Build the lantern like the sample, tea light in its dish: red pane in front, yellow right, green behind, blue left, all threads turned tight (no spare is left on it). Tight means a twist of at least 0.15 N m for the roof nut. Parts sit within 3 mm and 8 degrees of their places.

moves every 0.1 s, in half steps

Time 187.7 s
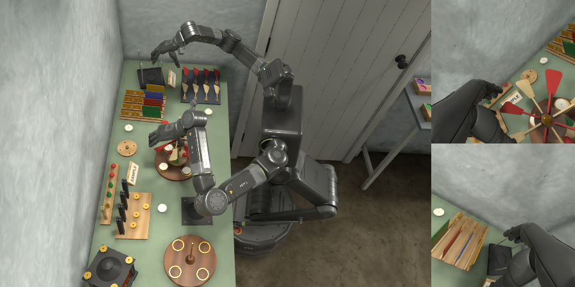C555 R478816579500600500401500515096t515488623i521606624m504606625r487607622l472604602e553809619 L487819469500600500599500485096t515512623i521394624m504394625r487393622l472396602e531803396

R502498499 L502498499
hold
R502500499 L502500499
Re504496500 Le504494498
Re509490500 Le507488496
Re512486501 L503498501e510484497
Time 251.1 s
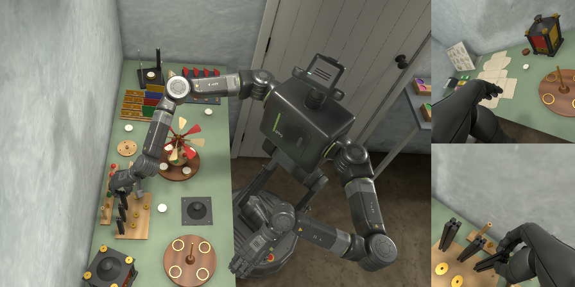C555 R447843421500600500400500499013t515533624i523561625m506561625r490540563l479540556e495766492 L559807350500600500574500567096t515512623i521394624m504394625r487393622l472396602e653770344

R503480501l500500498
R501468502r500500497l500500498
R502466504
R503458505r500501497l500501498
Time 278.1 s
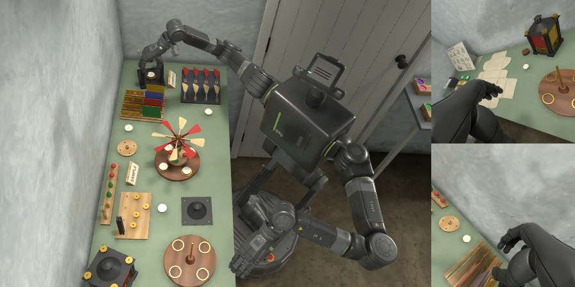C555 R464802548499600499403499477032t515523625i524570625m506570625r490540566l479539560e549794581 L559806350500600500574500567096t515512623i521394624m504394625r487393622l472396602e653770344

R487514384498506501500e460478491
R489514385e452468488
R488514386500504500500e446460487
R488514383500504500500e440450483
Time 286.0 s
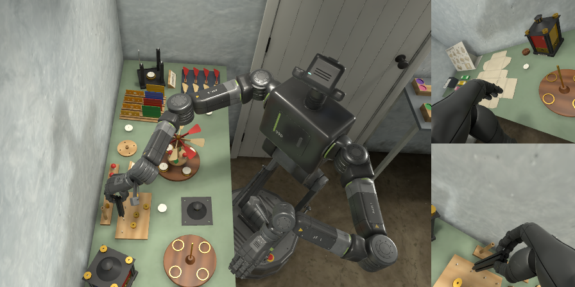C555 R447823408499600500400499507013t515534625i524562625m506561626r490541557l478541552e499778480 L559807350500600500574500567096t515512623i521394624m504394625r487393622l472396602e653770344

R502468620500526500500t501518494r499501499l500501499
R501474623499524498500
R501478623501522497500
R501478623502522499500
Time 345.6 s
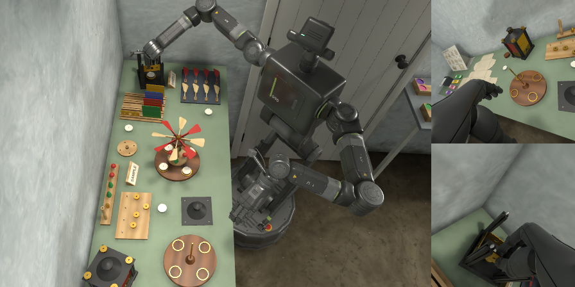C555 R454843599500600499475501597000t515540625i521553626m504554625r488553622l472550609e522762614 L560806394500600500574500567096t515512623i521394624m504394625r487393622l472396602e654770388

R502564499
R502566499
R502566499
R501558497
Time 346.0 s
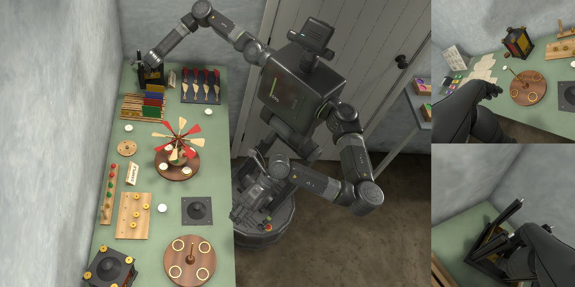C555 R454856599501600500475501597000t515540625i521553626m504554625r488553622l472550609e518768611 L560806394500600500574500567096t515512623i521394624m504394625r487393622l472396602e654770388

R501546497
R502530499
R502518499t500512496i499491497
R502510499t500504499i500497499m500499500r500499499
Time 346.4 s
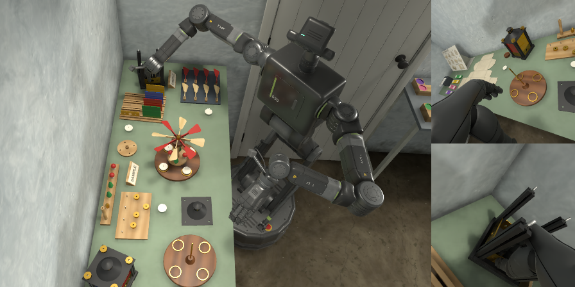C555 R454864599500600500475501597000t515540625i521553626m504554625r488553622l472550609e517772609 L560806394500600500574500567096t515512623i521394624m504394625r487393622l472396602e654770388

R502506499t500499500i500501500m500501500r500501500l500501500
Rt500499500m500502500r500502500l500502500
Rt500499500i500502500m500503500r500502500l500503500
R502498499t500498500i500502500m500503500r500503500l500503500
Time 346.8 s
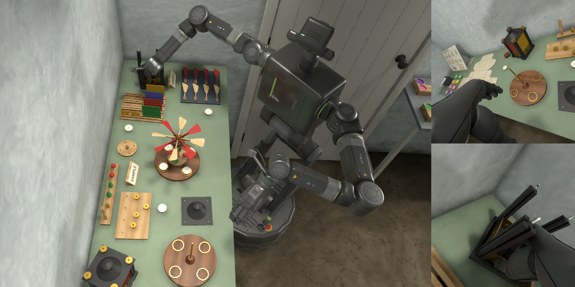C555 R454865599500600500475501597003t515538625i522555626m504556625r488555622l472552609e516772609 L560806394500600500574500568096t515512623i521394624m504394625r487393622l472396602e654770388

Rt500494499i500507499m500506500r500506500l500506500
Rr500507500l500509500
Rm500503500r500505500l499508500
Rl500507500
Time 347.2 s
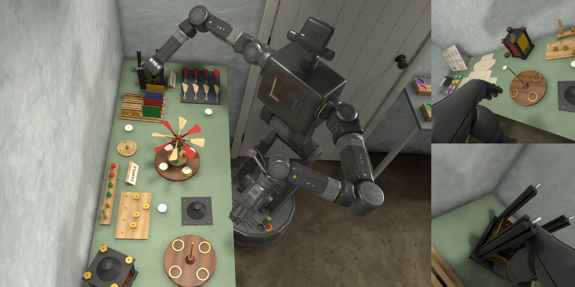C555 R454866599500600500475501597014t515532624i522561625m504561625r488562622l472560609e516772609 L560806394500600500574500567096t515512623i521394624m504394625r487393622l472396602e654770388

R502494499
R502476499
R501454497
R501432497
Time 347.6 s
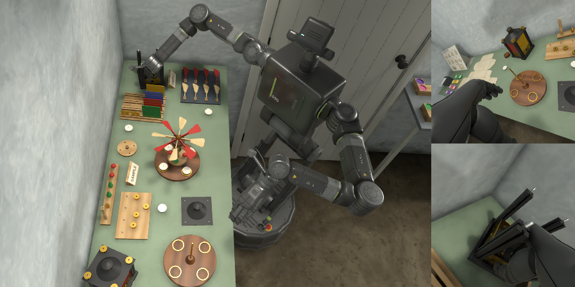C555 R454862599500600500475500597015t515532624i522562625m504561625r488562622l472564609e517770610 L560806394500600500574500567096t515512623i521394624m504394625r487393622l472396602e654770388

R502418499
R503410501
R502408499t500498500i499502500m500502500r500502500l501502500
R501410497
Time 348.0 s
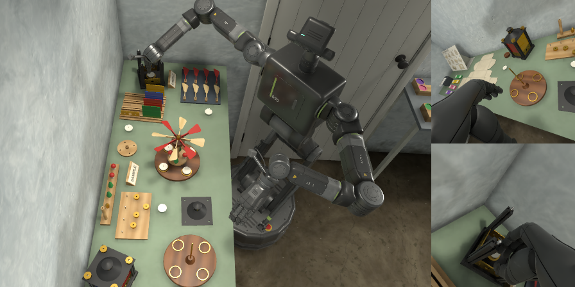C555 R454844599500600500475500597015t515532624i521562625m504562625r488563622l472564609e521763614 L560806394500600500574500567096t515512623i521394624m504394625r487393622l472396602e654770388

R502416495
R498430483500492500500
R494452470500482500500e508502507
R493474468500470500500e508504507
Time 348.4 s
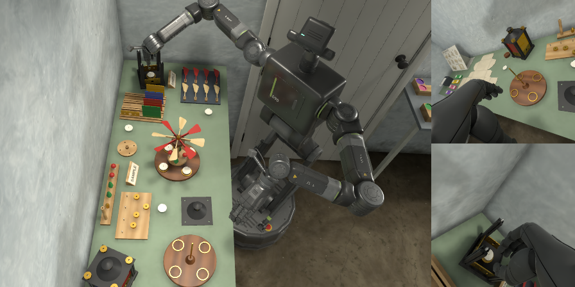C555 R454831596500600500469500595019t515530624i521564625m504563625r488564622l473566609e524759616 L560806394500600500574500567096t515512623i521394624m504394625r487393622l472396602e654770388

R494490474500464500500e511494508
R497496481502460499500e513480507
R497498481500458500500e513482507
R498500479500458500500
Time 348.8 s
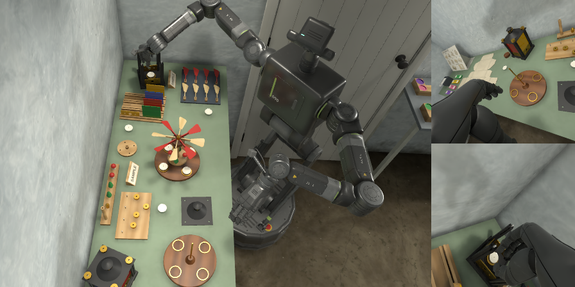C555 R453830592501600500445500583019t515530624i521564625m504563625r488564622l473566609e526757617 L560807394500600500574500567096t515512623i521394624m504394625r487393622l472396602e654770388

R496500478499460503500
R496504475500460500500
R496504473500460500500
R496504473500460500500
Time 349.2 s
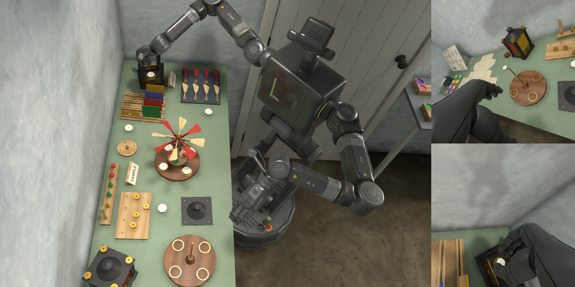C555 R452831587501600500424500565019t515530624i521564625m504563625r488564622l473566609e528755618 L560806394500600500574500568096t515512623i521394624m504394625r487393622l472396602e654770388

R496504473498458501500
R495506471500458500500
R495506471500458500500
R494506470501460502500
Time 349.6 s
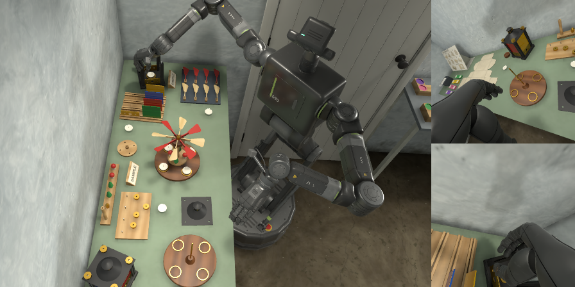C555 R450832582501600500408501540019t515530624i521564625m504563625r488564622l473566609e529754619 L560806394500600500574500567096t515512623i521394624m504394625r487393622l472396602e654770388

R495506471499460503500
R495506471498460501500
R496506473500460500500
R495506471500460500500
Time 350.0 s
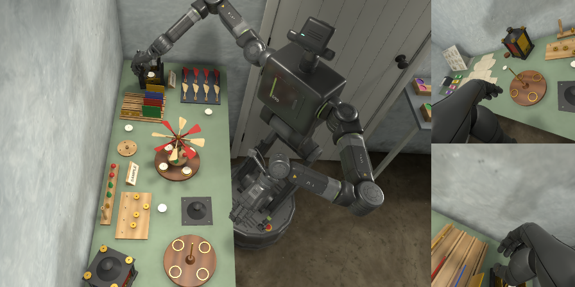C555 R449834576500600500401500512019t515530624i521564625m504563625r488564622l473566609e529753619 L560806394500600500574500567096t515512623i521394624m504394625r487393622l472396602e654770388

R495506471500460500500
R495504471500460500500
R494506470500458500500
R494506470498458501500
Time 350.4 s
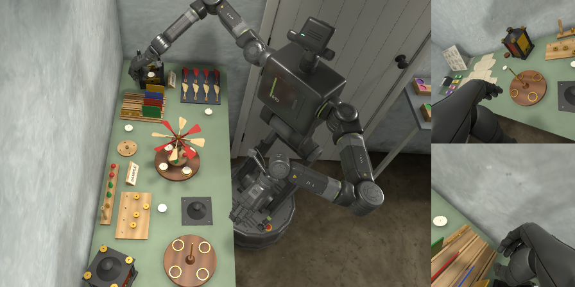C555 R447836571501600500401501484019t515530624i521564625m504563625r488564622l473566609e528754618 L560806394500600500574500567096t515512623i521394624m504394625r487393622l472396602e654770388

R494506470498458501500
R495504471500460500500
R496506473500460500500
R496506470501458502500
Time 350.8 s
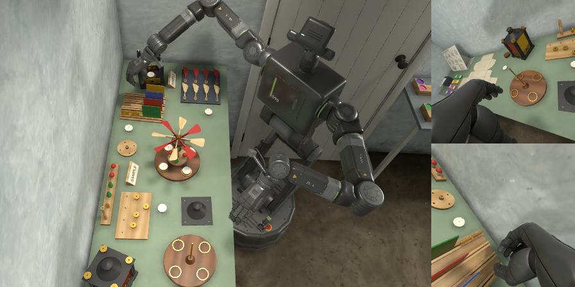C555 R446838565501600500410501456019t515530624i521564625m504563625r488564622l473566609e526757617 L560806394500600500574500567096t515512623i521394624m504394625r487393622l472396602e654770388

R495506471501458502500
R495506471500458500500
R495506471500458500500
R495506471500458500500
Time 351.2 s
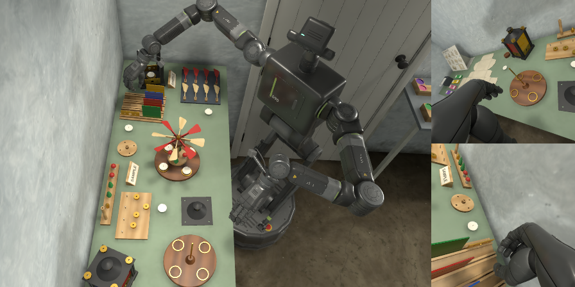C555 R445839560500600500424500435019t515530624i521564625m504563625r488564622l473566609e522762614 L560806394500600500574500567096t515512623i521394624m504394625r487393622l472396602e654770388

R497508472500458500500
R496508473501458502500
R496508475501460502500
R497510477500460500500
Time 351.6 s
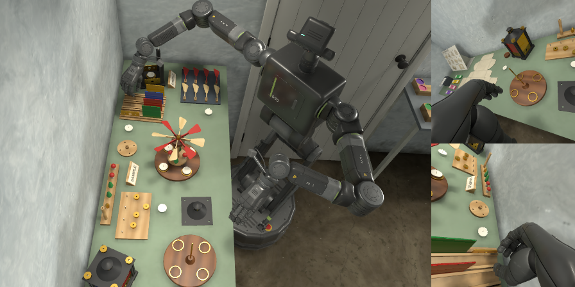C555 R443841554500600500449500414019t515530624i521564625m504563625r488564622l473566609e518768610 L560806394500600500574500567096t515512623i521394624m504394625r487393622l472396602e654770388

R496512479500458500500
R496512479500458500500
R496512479500460500500
R497514481500460500500
